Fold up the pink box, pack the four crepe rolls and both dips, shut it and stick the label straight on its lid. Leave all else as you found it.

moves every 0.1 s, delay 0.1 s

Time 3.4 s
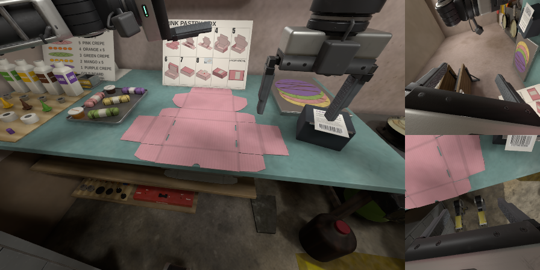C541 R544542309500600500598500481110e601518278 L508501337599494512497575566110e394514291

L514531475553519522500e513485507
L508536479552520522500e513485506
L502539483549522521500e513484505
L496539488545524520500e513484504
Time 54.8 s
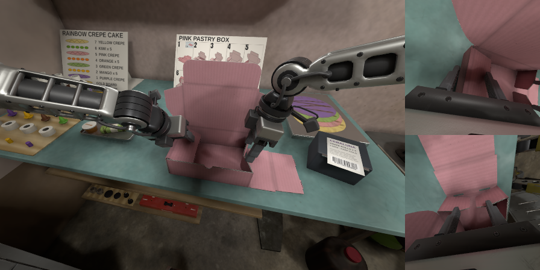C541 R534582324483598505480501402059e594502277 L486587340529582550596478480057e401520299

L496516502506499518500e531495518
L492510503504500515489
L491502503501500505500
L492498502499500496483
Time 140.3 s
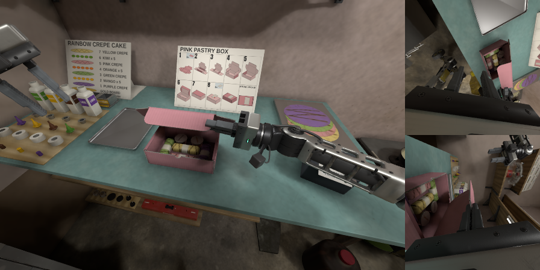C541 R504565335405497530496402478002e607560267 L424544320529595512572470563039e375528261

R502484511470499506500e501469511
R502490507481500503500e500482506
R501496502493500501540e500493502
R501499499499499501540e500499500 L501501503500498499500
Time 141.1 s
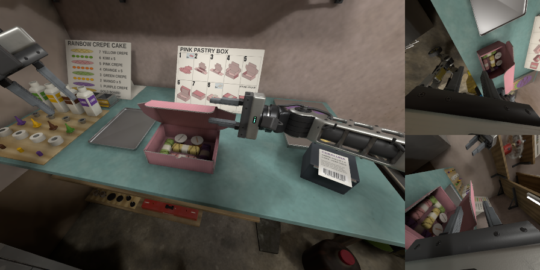C541 R508558339404502529505403523046e609547271 L426546325533594512566468568039e376527263

R524500495507496494500 L513520554494482487495
R519500499514492489500 L516520556494482486500
R515501502520489483503 L520519553495483486494
R515501503526486478500 L526515542496485488500e516493526
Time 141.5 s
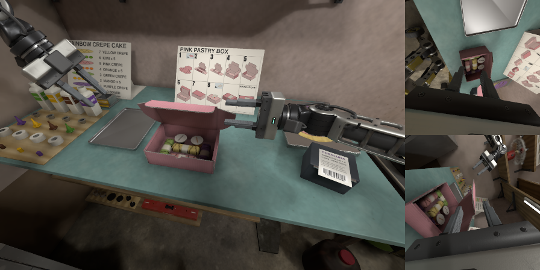C541 R517558337403508524495401511046e614543266 L431554348547587513540465585037e381523274

R516501503530483476500 L529509529497487491500e513494519
R517500503532482474500 L524503516499492495500e508497511
R517501504534482472496 L515501506e504498505
R516500504535481470500 L507500501501499499503
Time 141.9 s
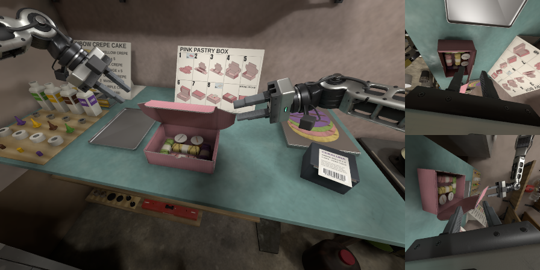C541 R526558338409540510460419457049e611530270 L443559361556581518519466592036e387520284

R515501505535481470497
R513501506535481471500e494472501 L500500500500500500495
R510501507534481472500
R504500509532483474500
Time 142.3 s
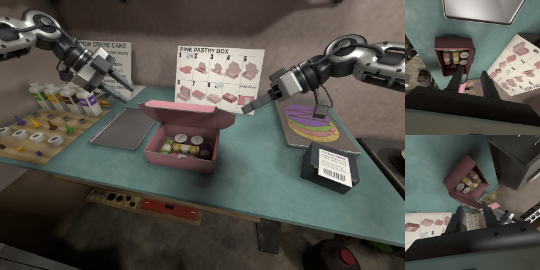C541 R532558341431571516455476414041e609518271 L444558361556581519518466592034e387520284

R498500509529485477497
R494500507524487480500
R493500505519489484496
R494500504512494490500
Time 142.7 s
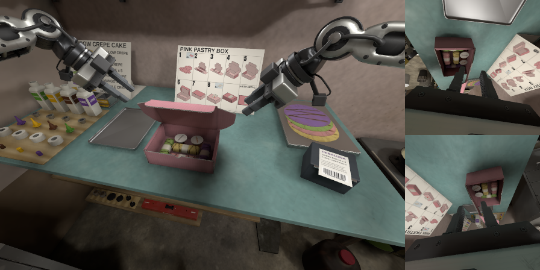C541 R531558344451580535476526406034e606511271 L444558361556581519518466592034e387520284

R495500503505498496500
hold
hold
hold
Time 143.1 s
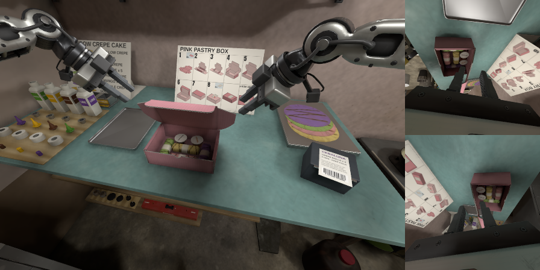C541 R529558345455580539482534408034e604510272 L444558361556581519518466592034e387520284

R496506502501500500500 L504505501501500499500
R493513505502500499500 L508512502502500499503
R490518507503500499500e492501508 L512518503503500499500
R490520508503500500496e491503509 L513520504503500500493
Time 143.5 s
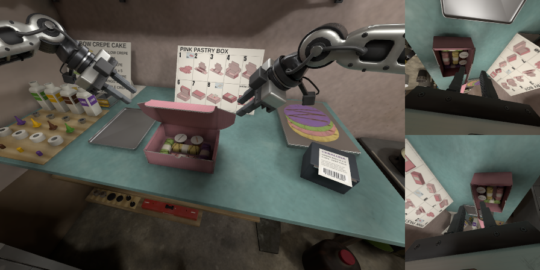C541 R527562346456580541482537409034e602511274 L447562362557580521518464591037e387521284

R490519507503500500500 L512519504503500500500
R492516506 L511516504503500499493
R494509503502500500500 L507510502
R498504502501500500496
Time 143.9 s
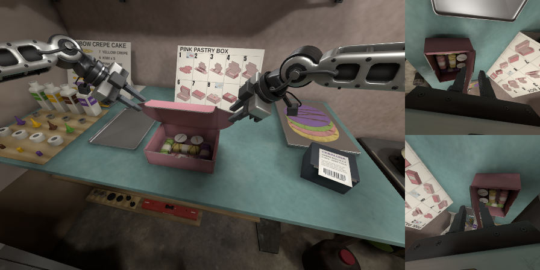C541 R523569349456579543482539410030e600513277 L451569363557579524518460590028e388523286

hold
R500500500500500500474 L500500500500500500472
hold
hold
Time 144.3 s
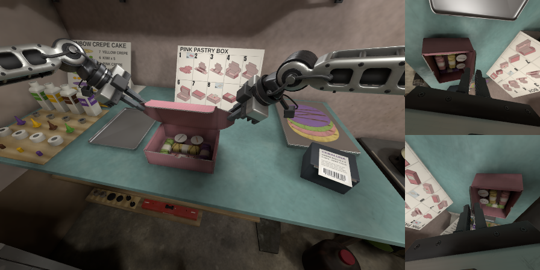C541 R523570350456578544482540410002e599513278 L452570364557578524518460590003e388523286

hold
R500499500500502500500 L500500500500498499500
R499500498500511504500 L500501498499490496500
R498501496500520508500 L500501495497480492500
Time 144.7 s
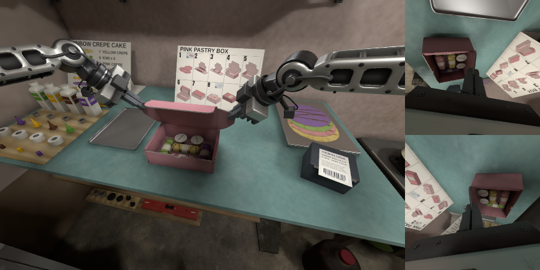C541 R523570349456578545479540411002e599513277 L452570363558578525515460591002e388523286

R497501494499525510500e500496498 L501502493495475491500
R496502494498527511500e501504501 L502502493494474491500
R495502495498528511500 L503503493494473491500
R493501495498529510500 L503502493494471491500
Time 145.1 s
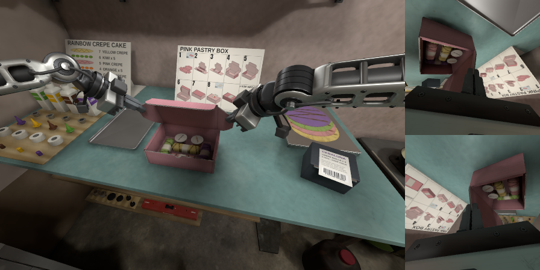C541 R521571347464572560442532426002e600511276 L453571361556572541475467591002e383525279

R492501496498530511500 L505502493494471491500
R492500498498530510500 L507501494494471491500
R491499499498529510500e476504516 L508501494494471491500
R490499500498530510500e471502517 L508501495494471492500e505502508
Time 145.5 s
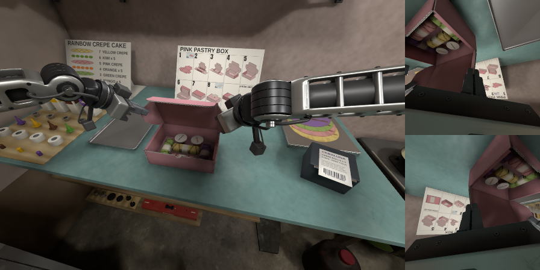C541 R518572345482569570411519458002e595515281 L455571358543569558434481572002e381526275

R489499500498530509500e467503517 L510500496494471492500
R490499501497529508500e467504515 L510500498494472492500
R491499502498525507500e470504512 L510499499495475494500
R494500501499517505500 L507500499497483496500
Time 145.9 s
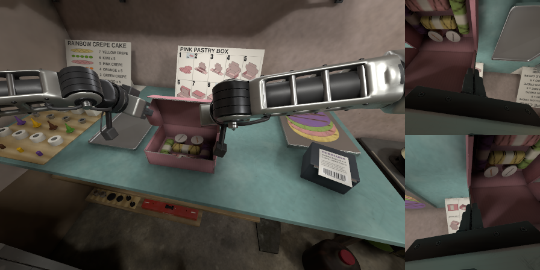C541 R513571346506570571400504505002e578517290 L459571356521570568406496534002e386524283

R497500500499507502500 L503500500499493498500
R500500499500497499500 L499501500501504500500
R503501498502488496500 L497502499504512503500
R506502496504480493500 L493503499507520505500
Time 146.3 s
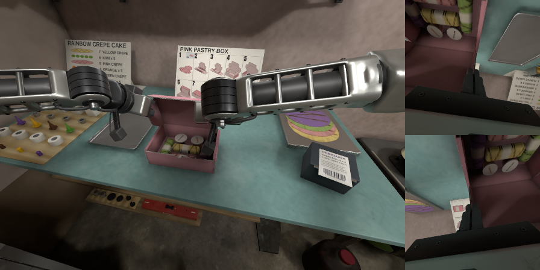C541 R514572346505569572400505503002e579517289 L459571356523569569407495536002e385525282

R508503495505475491500 L491504499508525506500
R509503495505473489500e528494486 L490504499509527508500
R509503497505474488500e525493486 L490504500509525508500
R506502498504480490500e518495489 L493503501507520507500
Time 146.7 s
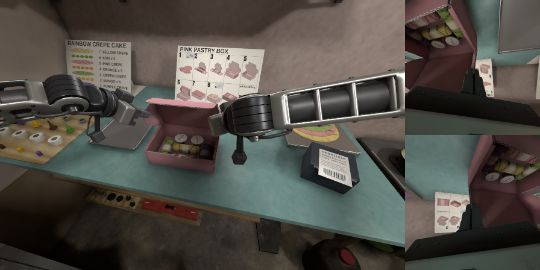C541 R517573344488564576407518469002e589516285 L456572356541564565426481564002e380528274

R504501499502487494530 L495502501505513505530
R502500500501493497500 L497501501503507503500
R502499498500498498500 L497499499501503502500
R505492491500499498500 L493492493500503502500
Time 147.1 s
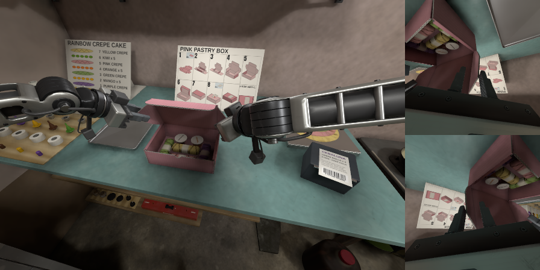C541 R518573343479563575416527454032e595515281 L454573356548563562439473575032e378529270

R508485484500496499500 L487484488501504501500
R512482482501492499500 L481482488501508500500
R517484485502488500500 L479484492502512500500
R519491495503484502500 L481491502503517498500
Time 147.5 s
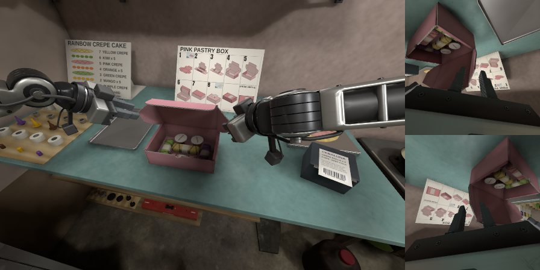C541 R524566336471562573422529445032e605511273 L446566351554562557449471581032e375533261

R519497504505480503500 L485497511504520495500
R518501508506479503500e526513474 L486500516504521494500
R516502508506481504506e516502480 L488500514504520495506
R510502508505484503500e503488490 L495500511504516495500
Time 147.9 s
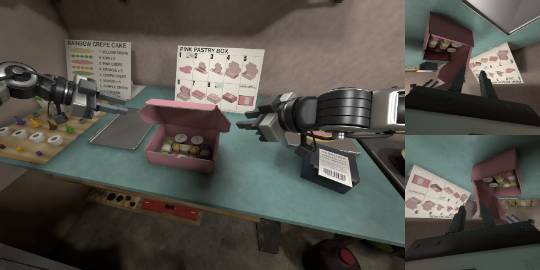C541 R531566338450555567438531428032e614514263 L440565356572555542470470590032e376532264

R503500508504486503500e490475500 L499500510503513496500
R501500509503487503500e477462508 L500501509503512497500
R504499510504489502500e469459511 L501501509503512497500
R505499509504489502507e481482509 L500501509503512496507
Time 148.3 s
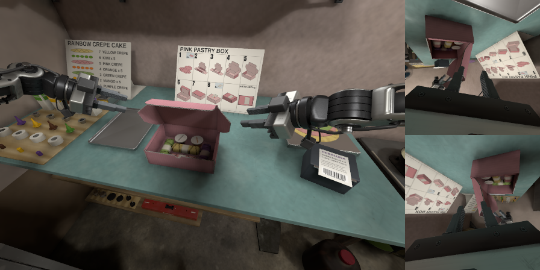C541 R533566342433548557454534418038e607500263 L439566361583548527489466594038e381529276

R503502513505486503500e490504513 L503504512503515496500
R500509517505482503500e488514522 L508508517503518496500
R498512519505481503507e485519527 L510510518504518495507
R498509513504484503500e490521521 L507508513504515495500
